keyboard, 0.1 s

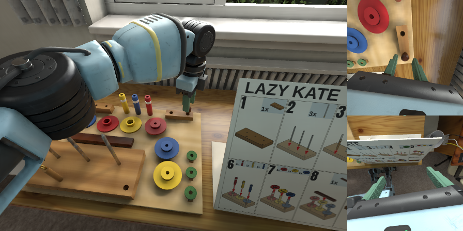R 409 65 98, 0 100 0, 100 0 5, 110. L 51 333 373, 0 100 0, 44 0 90, 38. Base. Head -3 46. Camera 408, 0 72 69, 100 0 0

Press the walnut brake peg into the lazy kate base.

L> f7
